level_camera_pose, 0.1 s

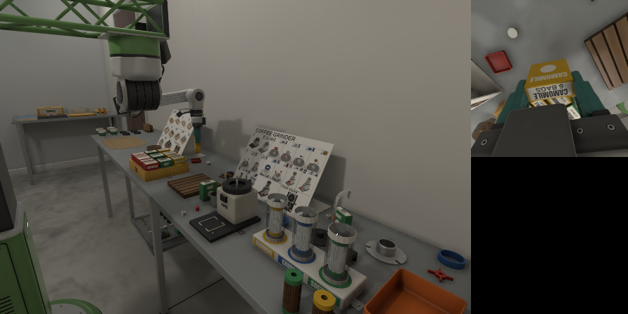R -200 306 1294, 0 100 0, 23 0 -97, 65. Base. Camera 483, 0 30 95, 100 -1 0
R450576574500600500523500403065 B500500500

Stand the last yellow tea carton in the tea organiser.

R436576580500600500490500400062
